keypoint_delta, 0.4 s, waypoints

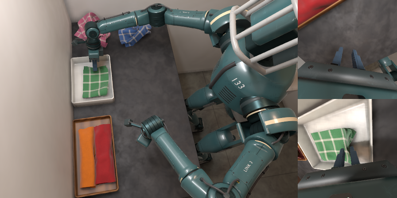R -214 1015 638, -5 95 -32, -17 31 94, 17. L 48 929 259, -3 99 13, 52 -9 85, 29. Camera 1063, 5 91 42, 100 -6 0

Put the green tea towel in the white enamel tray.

R516437500495511523495503526 L500500500
